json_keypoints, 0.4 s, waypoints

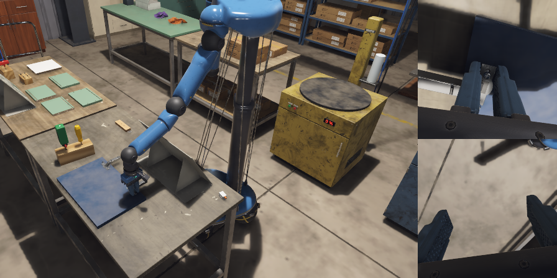R 185 -581 116, 0 0 -100, 0 100 0, 94. L 412 644 39, 0 0 -100, 61 79 0, 20. Base. Camera 21 1722 1166, 3 -81 -59, -100 -7 4
{"right": {"points": [184.8, -580.8, 235.8, 184.8, -637.8, 115.8, 184.8, -523.8, 115.8]}, "left": {"points": [412.4, 643.7, 158.6, 424.4, 659.7, 38.6, 400.1, 628.2, 38.6]}, "base": [0.0, 0.0, 0.000]}

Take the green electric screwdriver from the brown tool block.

{"right": {"points": [185.2, -580.8, 235.6, 185.2, -637.8, 115.6, 185.2, -523.8, 115.7]}, "left": {"points": [412.0, 644.5, 180.1, 428.0, 664.4, 60.0, 396.4, 623.4, 60.1]}, "base": [-0.1, 0.1, 0.000]}
